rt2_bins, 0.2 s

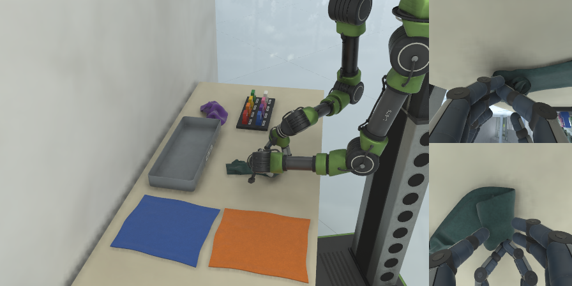R 349 -128 69, 4 -5 -100, -69 72 -7, 30, tips 0 -24 145, 12 23 147, -12 23 147. L 384 -92 38, -52 -43 -74, 64 -77 0, 0, tips 0 3 144, 12 -3 146, -12 -4 146. Base. Camera 718 1218 1080, -7 -83 -55, -99 11 -4

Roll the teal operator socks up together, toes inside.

0 126 132 119 115 115 124 195 128 128 128 128 128 128 128 128 128 128 128 128 128 128 128 255 128 128 128 128 128 128 128 128 128 128 128 128
